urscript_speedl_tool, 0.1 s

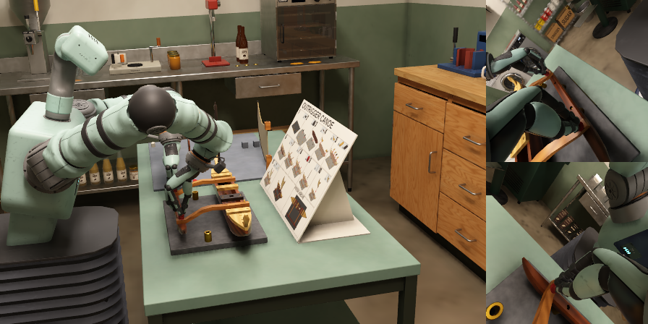R -179 536 1228, 0 100 1, -98 0 -20, 0, tips 13 35 105, 20 41 105, 5 41 104. L -220 536 1412, 3 99 13, -21 -12 97, 0, tips 12 -35 105, 20 -39 105, 5 -41 104. Base. Camera 626, -1 32 95, 100 5 0

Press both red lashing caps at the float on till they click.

speedl(in_tool([-0.002, 0.004, 0.012, 0.00, 0.00, 0.00]), a=5) # right
rq_move(255) # right
set_thumb([0.009, 0.033, -0.008]) # right
set_index([0.000, -0.022, -0.008]) # right
set_middle([-0.011, -0.017, -0.003]) # right
speedl(in_tool([0.006, -0.005, 0.017, 0.00, 0.00, 0.00]), a=5) # left
rq_move(255) # left
set_thumb([-0.001, -0.036, -0.018]) # left
set_index([0.000, 0.000, 0.000]) # left
set_middle([0.000, 0.014, -0.014]) # left
set_base([0.000, 0.000, 0.00])
